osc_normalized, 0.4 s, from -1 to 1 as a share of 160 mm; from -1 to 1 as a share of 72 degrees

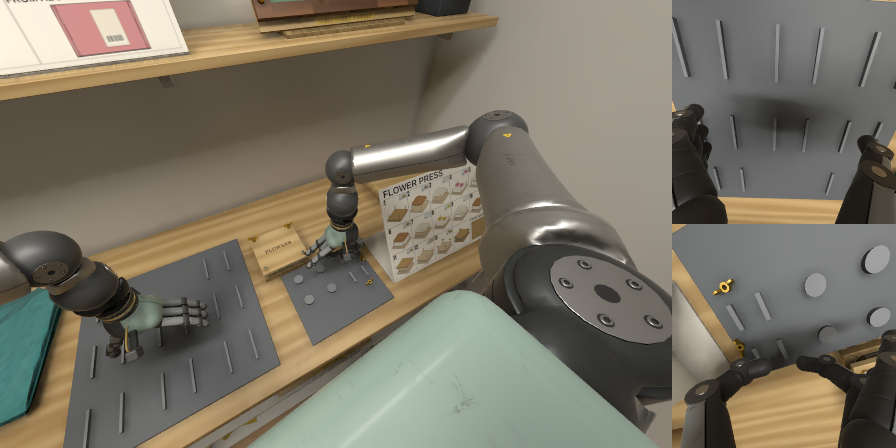R 458 -293 73, 1 -2 -100, 36 93 -1, 25, tips 0 -22 129, 23 102 129, 0 20 131, -23 100 132. L 491 184 106, 0 1 -100, 12 99 1, 126, tips 0 92 134, 23 -90 136, 0 -90 136, -23 -90 137. Base. Head -34 49. Camera 121 -44 695, 54 -37 -75, -56 -83 0

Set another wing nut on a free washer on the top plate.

[-0.396, -0.150, -0.060, 0.009, 0.001, -0.463, 0.61, 0.000, 0.000, 0.000, 0.000, 0.000, 0.000, 0.000, 0.000, 0.000, 0.000, 0.000, 0.000, 0.000, 0.000, 0.000, 0.000, 0.000, 0.000, -1.00, 0.000, 0.000, 0.000, 0.000, 0.000, 0.000, 0.000, 0.000, 0.000, 0.000, 0.000, 0.000, 0.000, 0.000, 0.000, 0.000, 0.000]
